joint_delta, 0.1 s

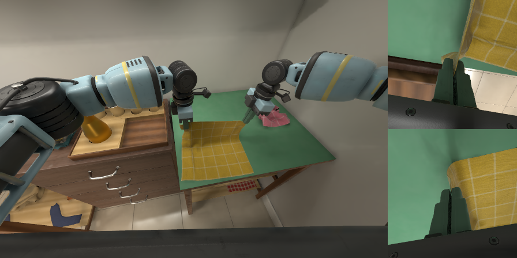R joints 128 39 -111 81 111 -72 120, 581 -233 117, -3 18 -98, -99 -12 1, 1. L joints 117 12 -92 78 91 -87 -17, 550 25 120, 1 -1 -100, -99 -12 0, 2. Torso joints 407. Base. Camera 191 -1 509, 66 -1 -75, -2 -100 0

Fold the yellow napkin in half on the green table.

R545515433650402500657499 L498489469577490477572498 B500500500
